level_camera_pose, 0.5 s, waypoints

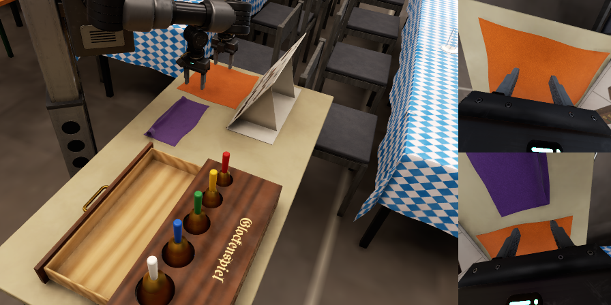R -71 852 1274, 0 100 0, -91 0 42, 62. L 44 863 1466, 0 100 0, 91 0 -42, 62. Base. Camera 922, 6 69 72, 100 -8 0
R482713569500600500409500542062 L511716616500600500591500458062 B500500500

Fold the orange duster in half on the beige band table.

R499718580500600500409500542062 L517718617500600500591500457062
